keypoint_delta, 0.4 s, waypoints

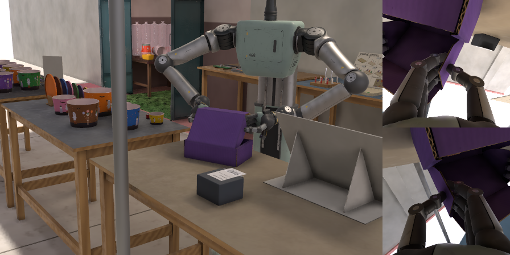R 40 486 1953, -8 15 -99, 98 -19 -11, 0, tips 0 -8 143, 23 6 146, 0 6 147, -23 7 147. L 231 487 1845, -81 14 -57, 59 20 -78, 0, tips 0 9 143, 23 -5 147, 0 -6 147, -23 -7 147. Base. Camera 625, 0 25 97, 100 -1 0

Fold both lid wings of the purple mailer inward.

R500504500498498499507497498t500499500i500501501m500501501r500501501 L500500500499500501499500501t500475486i500516491m500520489r500519490 B500500500
